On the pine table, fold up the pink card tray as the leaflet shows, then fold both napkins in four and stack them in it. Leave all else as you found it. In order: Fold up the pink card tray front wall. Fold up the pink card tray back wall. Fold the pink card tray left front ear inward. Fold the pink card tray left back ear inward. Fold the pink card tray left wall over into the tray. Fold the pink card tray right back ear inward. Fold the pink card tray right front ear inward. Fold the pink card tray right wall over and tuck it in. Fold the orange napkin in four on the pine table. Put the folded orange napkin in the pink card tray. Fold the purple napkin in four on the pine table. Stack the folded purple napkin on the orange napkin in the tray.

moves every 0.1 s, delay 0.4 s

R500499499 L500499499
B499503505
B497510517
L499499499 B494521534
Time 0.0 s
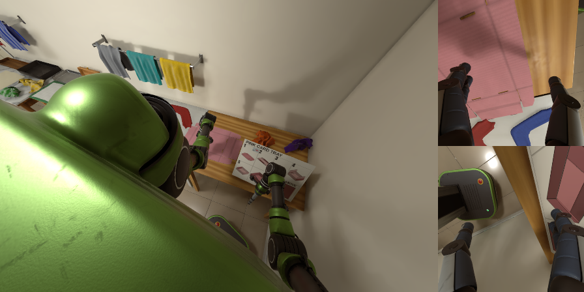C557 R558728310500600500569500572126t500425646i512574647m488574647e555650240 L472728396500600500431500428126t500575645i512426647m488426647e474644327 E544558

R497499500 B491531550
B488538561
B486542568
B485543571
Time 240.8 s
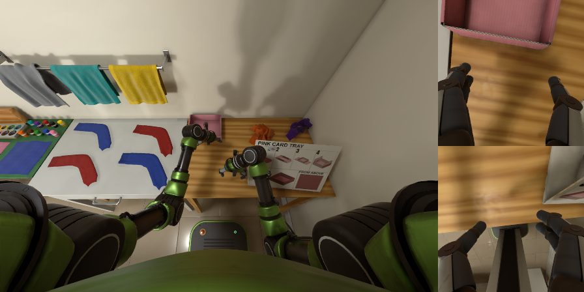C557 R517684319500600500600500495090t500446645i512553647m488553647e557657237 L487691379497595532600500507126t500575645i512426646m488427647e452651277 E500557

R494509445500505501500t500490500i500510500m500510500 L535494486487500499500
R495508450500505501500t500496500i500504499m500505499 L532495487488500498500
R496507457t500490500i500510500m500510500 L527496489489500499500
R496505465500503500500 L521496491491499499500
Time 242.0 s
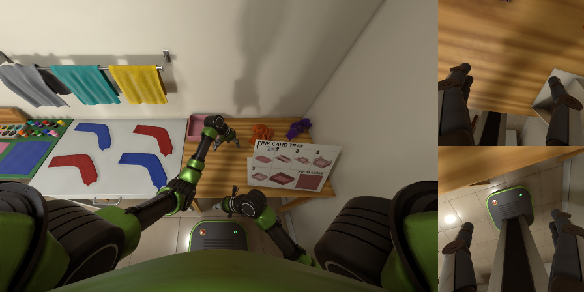C557 R512691281500600501599500483126t500425646i512574647m488574647e582646211 L511687369499600500600501509126t500575645i512426646m488427647e461646288 E500557

L498499500
hold
R499500499
hold
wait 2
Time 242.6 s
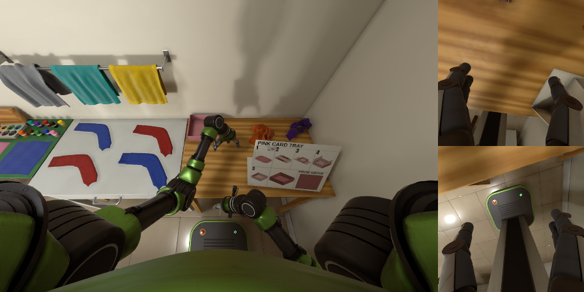C557 R512691281500600500599500483126t500425646i512574647m488574647e582646211 L511687369499600500600501509126t500575645i512426646m488427647e461646288 E500557

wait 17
B503498500
B513491500
B527482500
B538474500
R504501505499500501500 B545470500
B546470500
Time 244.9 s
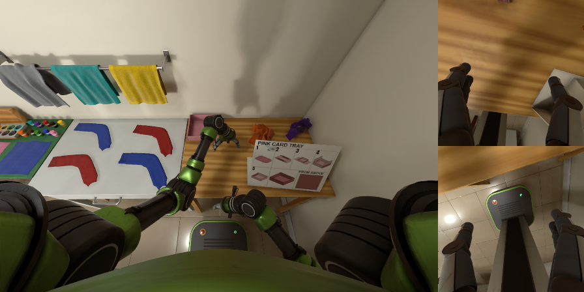C557 R512691282500600501599500483126t500425646i512574647m488574647e584646213 L511687369500600500600500509126t500575645i512426646m488427647e462646290 E500557

B541474501
B529480501
B515489500
hold
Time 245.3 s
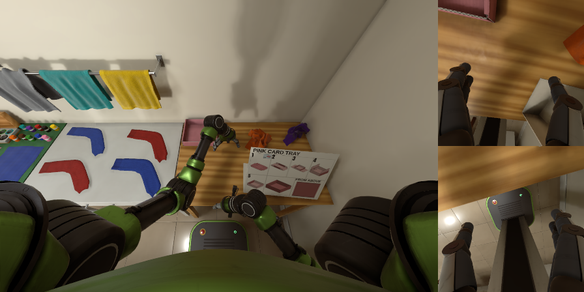C557 R512691282500600501599500483126t500425646i512574647m488574647e583646212 L511687370500600500600500509126t500575645i512426646m488427647e462645289 E500557

hold
hold
hold
R501501503
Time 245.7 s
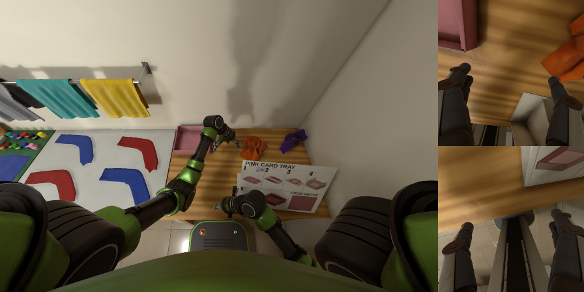C557 R511691280500600500599500483126t500425646i512574647m488574647e582645208 L510687367499600500600501509126t500575645i512426646m488427647e459646285 E500557

hold
hold
hold
hold
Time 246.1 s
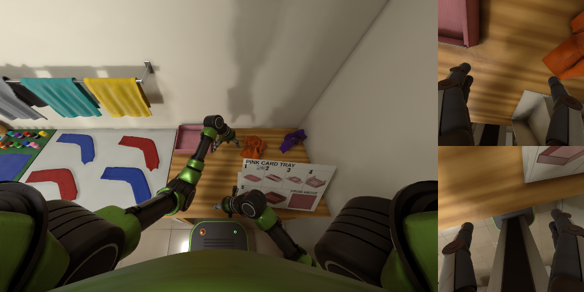C557 R512691282500600500599500483126t500425646i512574647m488574647e583646212 L511687369500600500600500509126t500575645i512426646m488427647e462645289 E500557

hold
hold
L501500500i500501500
L506503500t500497501i500502501m500501500
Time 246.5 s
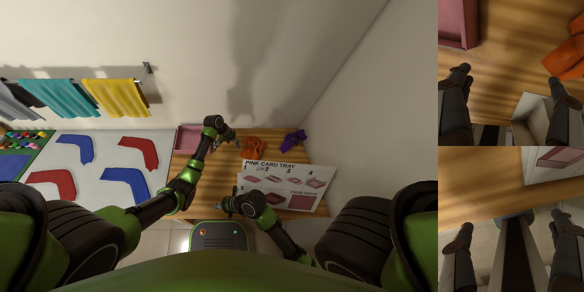C557 R512691281500600500599500483126t500425646i512574647m488574647e582646211 L511687369499600500600501509126t500575645i512426646m488427647e461646288 E500557

L513506500500501500500t500490503i500507502m500506502
L518508500t500494500i500505500m500504499
L521510501t500492499i500508499m500507499
L522510501500501500500i500508499m500509499
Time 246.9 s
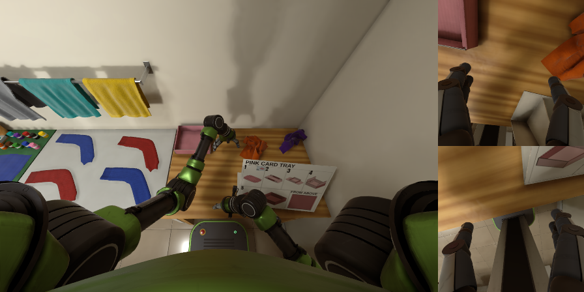C557 R512691281500600500599500483126t500425646i512574647m488574647e582646211 L511687369499600500600501509126t500575645i512427647m488427647e461645288 E500557

L522510502t500494499m500510499
L522510501500502499500t500495500i500504500m500504500
L522510501t500491500i500508500m500507500
L522510501t500494500i500510500
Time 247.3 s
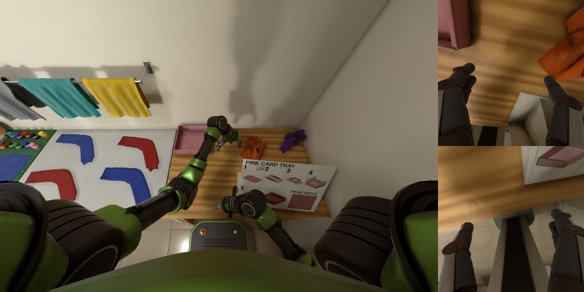C557 R512691281500600500599500483126t500425646i512574647m488574647e582646211 L516690369499600500600501508114t500566646i512435647m488434647e464644290 E500557

L522510501500501500500t500491500i500508500m500509500
L522510501500501500500m500509500
L522509502t500491500i500508500
L522510501501502500500t500495500i500510500
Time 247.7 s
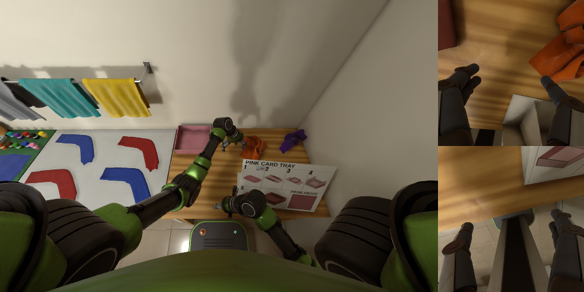C557 R512691281500600500599500483126t500425646i512574647m488574647e582646211 L524693370500600500600500506098t500558645i512443647m488442647e468642292 E500557

L522510501t500491500i500508500m500508500
L521510501t500495500i500505500m500510500
L521510501500501499500t500491500i500505500m500512500
L518513501t500495500i500505500m500505500
